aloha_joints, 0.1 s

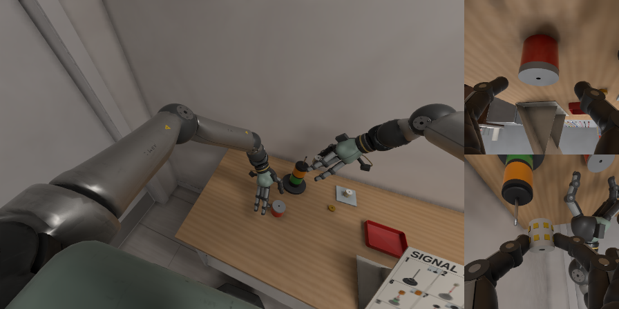R joints 87 44 -90 82 -58 18 -34, 652 -157 274, 15 55 -82, -97 25 -1, 21, tips 0 -20 144, 23 84 141, 0 18 146, -23 82 143. L joints 84 9 -128 63 -29 39 -48, 549 -36 85, -27 -51 -82, 88 -47 0, 75, tips 0 47 145, 23 -99 133, 0 -45 147, -23 -101 131. Torso joints 912. Base. Camera 133 24 777, 64 21 -74, 31 -95 0
[1.466, 0.152, -2.231, 1.099, -0.502, 0.684, -0.836, 0.59, 0.000, 0.047, 0.145, 0.023, -0.099, 0.133, 0.000, -0.045, 0.147, -0.023, -0.101, 0.131, 1.515, 0.771, -1.576, 1.426, -1.017, 0.320, -0.592, 0.17, 0.000, -0.020, 0.144, 0.023, 0.084, 0.141, 0.000, 0.018, 0.146, -0.023, 0.082, 0.143, 0.912, 0.000, 0.000, 0.000]

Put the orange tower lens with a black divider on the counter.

[1.463, 0.169, -2.185, 1.088, -0.513, 0.647, -0.765, 0.62, 0.000, 0.049, 0.145, 0.023, -0.103, 0.129, 0.000, -0.047, 0.147, -0.023, -0.103, 0.129, 1.500, 0.850, -1.616, 1.494, -1.026, 0.383, -0.726, 0.05, 0.000, -0.003, 0.137, 0.023, 0.081, 0.143, 0.000, -0.009, 0.132, -0.023, 0.077, 0.145, 0.912, 0.000, 0.000, 0.000]
